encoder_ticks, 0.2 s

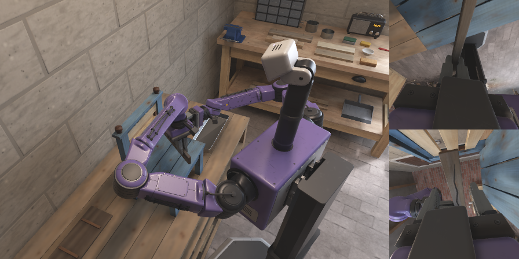R joints 76 44 88 101 13 -36 -9, 496 48 319, 3 100 0, 0 0 -100, 64. L joints 113 46 83 117 -22 -120 100, 381 139 334, -17 4 -98, -20 -98 0, 11. Torso joints 780. Base. Camera -212 657 1196, 51 -51 -69, -70 -71 0
2915,2547,3050,3200,2195,1639,1947,64,3339,2574,2991,3376,1800,685,3180,11,780,0,0,2048

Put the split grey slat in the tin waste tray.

2915,2515,3050,3188,2191,1663,1939,64,3339,2575,2991,3377,1800,684,3180,0,780,0,0,2048
